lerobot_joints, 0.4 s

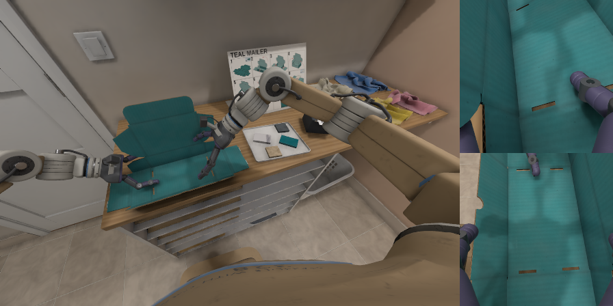R joints 75 24 -65 89 -68 5 152, 431 -12 95, 2 70 -71, 100 -2 1, 126, tips 0 -71 145, 0 85 140. L joints 67 43 -75 77 -48 29 110, 474 147 30, 10 -84 -53, -95 8 -31, 75, tips 0 45 146, 0 -47 147. Torso joints 466. Base. Camera 98 -22 482, 63 -18 -76, -28 -96 0
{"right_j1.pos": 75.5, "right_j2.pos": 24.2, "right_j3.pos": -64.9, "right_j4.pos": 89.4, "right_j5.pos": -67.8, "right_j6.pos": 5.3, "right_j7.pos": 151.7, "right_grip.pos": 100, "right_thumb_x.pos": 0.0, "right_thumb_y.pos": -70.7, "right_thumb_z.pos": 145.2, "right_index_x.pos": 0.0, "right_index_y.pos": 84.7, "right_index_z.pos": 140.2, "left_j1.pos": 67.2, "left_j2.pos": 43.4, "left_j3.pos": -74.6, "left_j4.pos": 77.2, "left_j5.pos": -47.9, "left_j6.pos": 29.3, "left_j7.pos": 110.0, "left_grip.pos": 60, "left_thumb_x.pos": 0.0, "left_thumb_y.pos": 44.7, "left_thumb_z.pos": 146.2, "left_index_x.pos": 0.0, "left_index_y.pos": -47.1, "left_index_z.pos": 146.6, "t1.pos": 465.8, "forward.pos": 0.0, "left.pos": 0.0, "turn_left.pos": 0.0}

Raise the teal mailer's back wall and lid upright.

{"right_j1.pos": 68.7, "right_j2.pos": 41.6, "right_j3.pos": -56.8, "right_j4.pos": 105.0, "right_j5.pos": -67.4, "right_j6.pos": 5.3, "right_j7.pos": 159.9, "right_grip.pos": 100, "right_thumb_x.pos": 0.0, "right_thumb_y.pos": -68.9, "right_thumb_z.pos": 146.1, "right_index_x.pos": 0.0, "right_index_y.pos": 77.1, "right_index_z.pos": 143.6, "left_j1.pos": 66.2, "left_j2.pos": 43.7, "left_j3.pos": -74.9, "left_j4.pos": 77.9, "left_j5.pos": -46.8, "left_j6.pos": 27.8, "left_j7.pos": 108.7, "left_grip.pos": 36, "left_thumb_x.pos": 0.0, "left_thumb_y.pos": 40.8, "left_thumb_z.pos": 146.4, "left_index_x.pos": 0.0, "left_index_y.pos": -22.1, "left_index_z.pos": 143.6, "t1.pos": 465.4, "forward.pos": 0.0, "left.pos": 0.2, "turn_left.pos": 0.0}
